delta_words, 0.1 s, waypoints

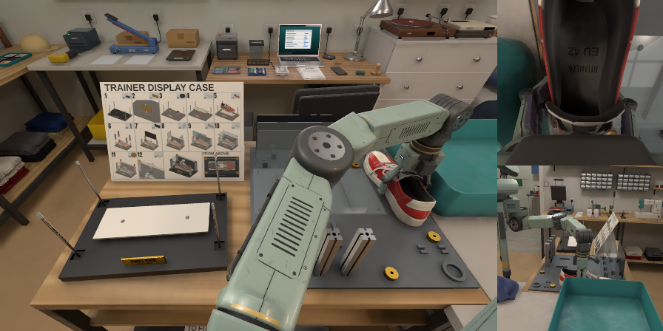R 435 503 464, -1 100 -1, -100 -1 -1, 85. Base. Head -29 41. Camera 535, 0 66 75, 100 0 0

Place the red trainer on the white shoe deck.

R down 2 tipaway 0 B500500500 E503500
